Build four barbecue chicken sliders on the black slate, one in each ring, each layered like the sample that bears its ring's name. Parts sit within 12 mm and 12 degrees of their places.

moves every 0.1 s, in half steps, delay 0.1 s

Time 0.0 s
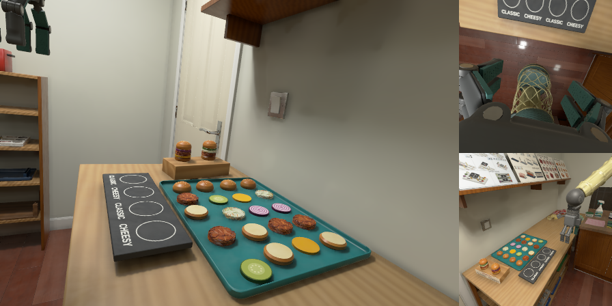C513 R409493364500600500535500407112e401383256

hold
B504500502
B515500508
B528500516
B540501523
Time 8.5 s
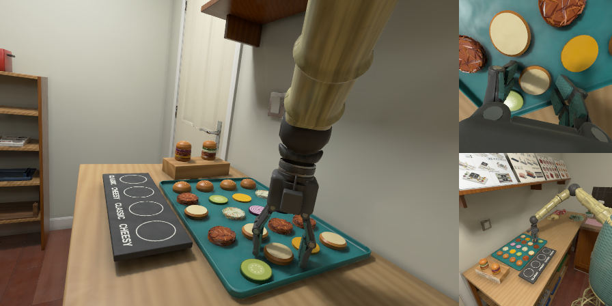C513 R535568356500600500597500476073e505442261

R500498500500500500500
R500500500
hold
hold
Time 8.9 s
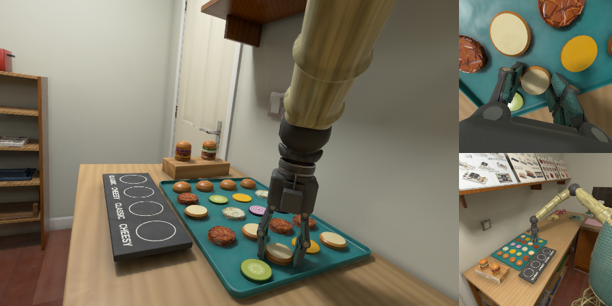C513 R535568356500600500597500476054e505442261

hold
R497496501
R497490501
R497476501
R493462505e492486489
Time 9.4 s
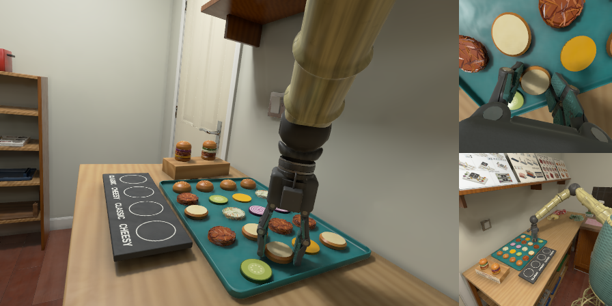C513 R535567356500600500597500476054e505441261

R467456521500504500500e489476504
R439460541500510500500e486464527
R420468556500516500500e484460546
R414472559499520502500e482462554
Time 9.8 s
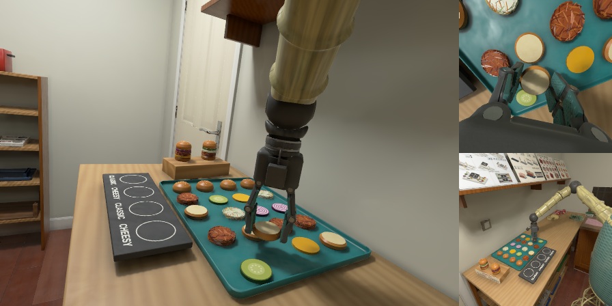C513 R523557364500600501595500469054e501433265

R413478557499520502500e481462555
R413482557500522500500e480464562
R412484558500522500500e478466565
R414484559500522500500e475468566
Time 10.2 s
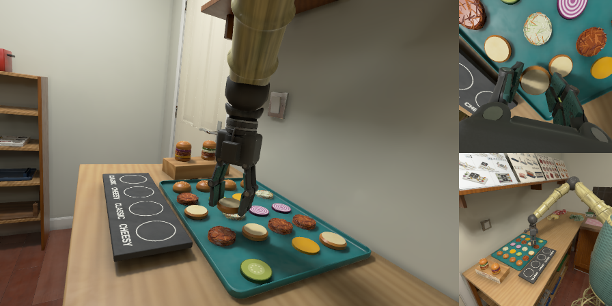C513 R504553376501600500589499454054e497425278

R411486560501522503500
R412488559501522503500
R413490557500522500500e467470573
R414490559500520500500e466474572
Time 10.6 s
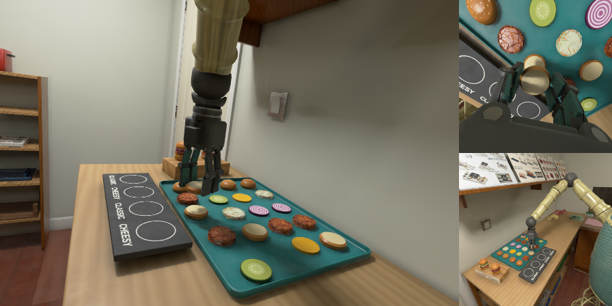C513 R488551387500600500581500442054e491419290

R414490559502520501500e460476574
R412492559502522501500e458476575
R412494559500522500500e455478576
R412496558500522500500e452482577
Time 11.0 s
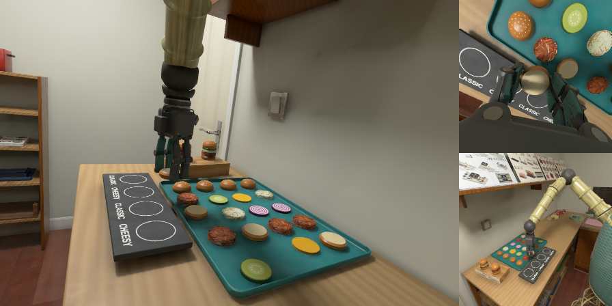C513 R466549402501600500569499428054e480412311

R411498560502522501500e449486575
R414500559502522501500e447488574
R419504553501522503500
R430508545500520500500
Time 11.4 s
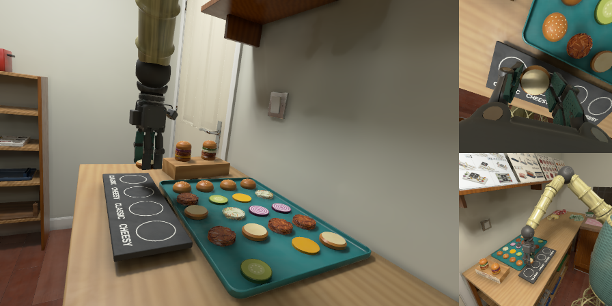C513 R448549414500600500556500417054e468410328

R452512532500516500500
R469512520502512501500
R487510509
R496506503
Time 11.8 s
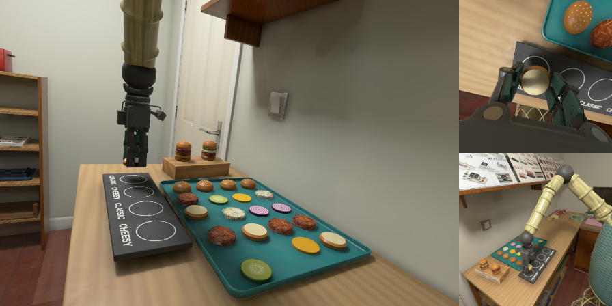C513 R440551419500600500548500412054e462409335

R500502500
hold
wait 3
R501502498
R501502498500502500500e505504498
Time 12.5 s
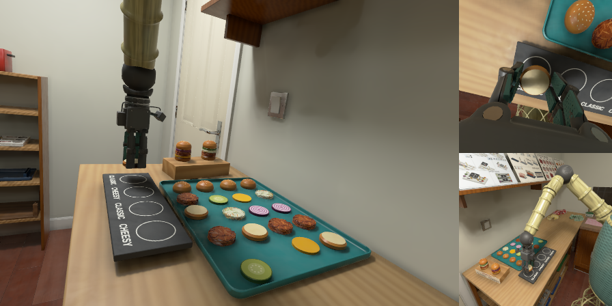C513 R440552419500600500548500412054e461409336

hold
hold
hold
R502506501
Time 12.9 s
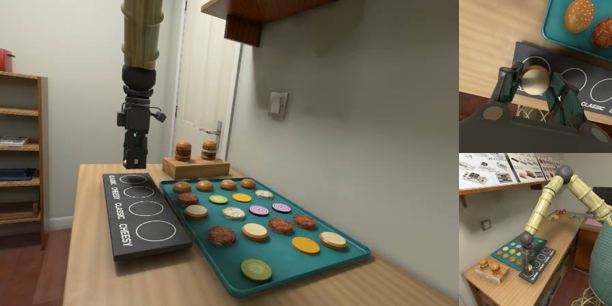C513 R440552419500600500547500412054e462410336

R505518503
R505532503
R501540503
R497536501
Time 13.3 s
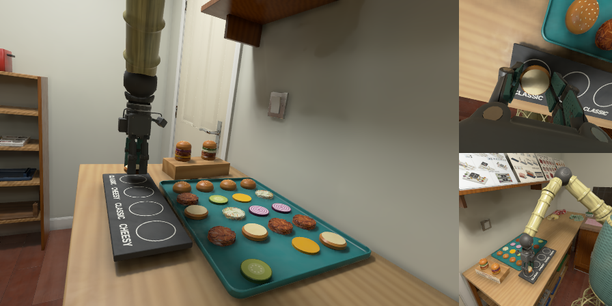C513 R441557420500600500547500412054e463412338

R498524499e504514513
R501512498e506510505
R501506498500500500519
R500502500
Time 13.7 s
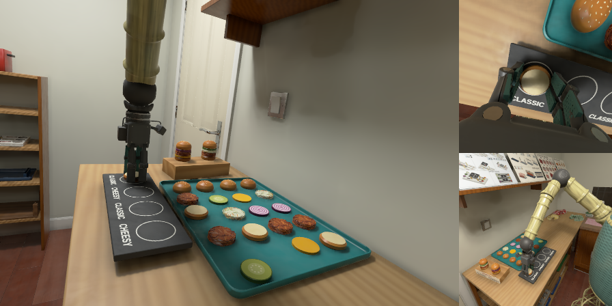C513 R441562420500600500548501412054e463415341

hold
hold
hold
R500494500
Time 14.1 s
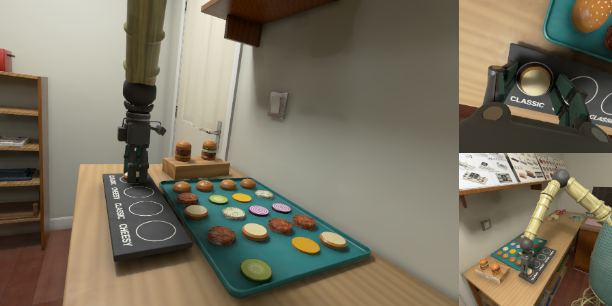C513 R441562420500600500548500412073e463415341

R500490500
R506478496
R517466488
R545464473
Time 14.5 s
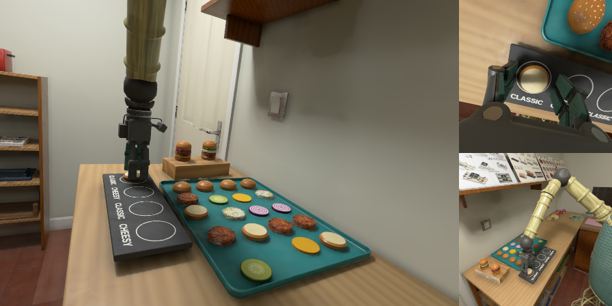C513 R443558419500600500547500412073e463412338

R572470460e543492432
R590478451e554500424
R595486450e551504427
R593492449e544506430
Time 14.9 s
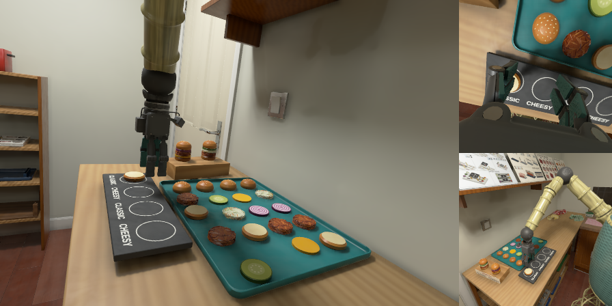C513 R458553410500600500547501412073e471411326

R592496448e542510431
R593496449e541512433
R596498448e539514437
R593502449e536516438
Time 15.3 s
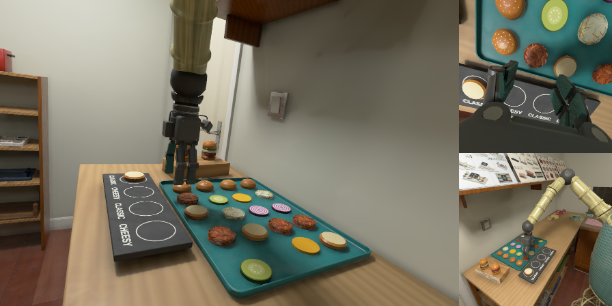C513 R479552399500600500548501412073e481413310

R593504449e533518438
R593504449e532520442
R593506449e531522444
R592510450e530526446
